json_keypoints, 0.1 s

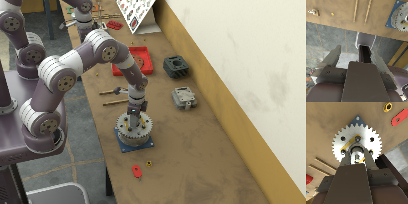R 432 -52 113, 0 0 -100, -54 -84 0, 42. L 285 221 311, 1 1 -100, -1 -100 -1, 94. Base. Camera 88 -1007 1199, 29 66 -69, 94 -32 9
{"right": {"points": [432.0, -52.1, 232.6, 448.4, -26.2, 112.5, 415.1, -78.7, 112.7]}, "left": {"points": [284.2, 220.3, 430.9, 284.6, 164.1, 310.5, 285.5, 278.1, 311.3]}, "base": [0.0, 0.0, 0.000]}

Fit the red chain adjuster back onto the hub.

{"right": {"points": [431.5, -51.8, 237.7, 449.7, -23.2, 117.7, 413.1, -80.8, 117.8]}, "left": {"points": [284.0, 220.2, 431.0, 284.4, 164.0, 310.6, 285.3, 278.0, 311.4]}, "base": [0.0, 0.2, 0.000]}
